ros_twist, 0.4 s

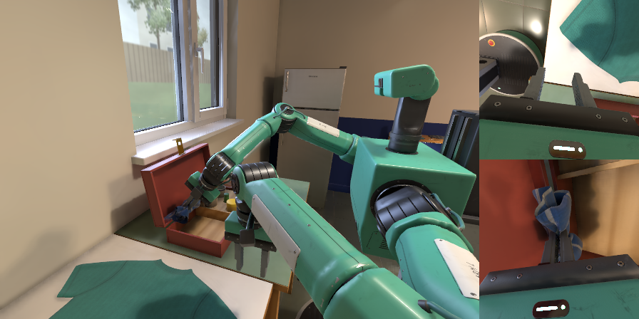R 695 148 99, 60 -1 -80, -80 3 -60, 4. L 394 376 127, -1 0 -100, 100 -1 -1, 44. Base. Camera 290 775 516, 31 -90 -31, -94 -33 2

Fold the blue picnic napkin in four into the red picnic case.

right_twist: {linear: {x: -0.124, y: 0.004, z: -0.092}, angular: {x: 0.00, y: 0.07, z: 0.00}}
right_gripper: {position: 0.006}
left_twist: {linear: {x: 0.000, y: 0.000, z: 0.000}, angular: {x: 0.00, y: 0.00, z: 0.00}}
left_gripper: {position: 0.044}
cmd_vel: {linear: {x: 0.000, y: 0.000}, angular: {z: 0.000}}
